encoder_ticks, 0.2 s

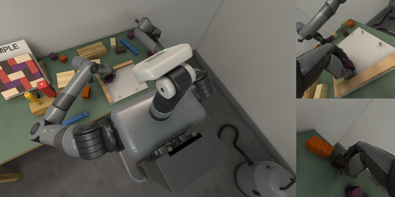R joints 40 24 -20 58 -4 -94 94, 668 -400 31, 0 -4 -100, 14 -99 4, 36, tips 17 21 123, 26 73 124, 6 73 124, -13 40 67. L joints 33 46 -44 114 79 -66 -35, 477 43 52, 0 -4 -100, 0 100 -4, 32, tips 17 -23 124, 26 -71 125, 6 -72 124, -14 -43 56. Torso joints 664. Base. Camera -43 147 905, 30 -28 -91, -49 -87 10
2501,2325,1823,2704,1997,983,3112,36,17,21,123,26,73,124,6,73,124,-13,40,67,2422,2576,1548,3347,2942,1298,1650,32,17,-23,124,26,-71,125,6,-72,124,-14,-43,56,664,0,0,2048

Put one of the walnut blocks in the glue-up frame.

2500,2326,1823,2704,1997,985,3112,17,18,35,120,25,66,123,6,67,122,-13,40,64,2418,2571,1542,3336,2935,1305,1640,34,17,-22,124,26,-72,125,6,-73,124,-14,-42,57,664,0,0,2048
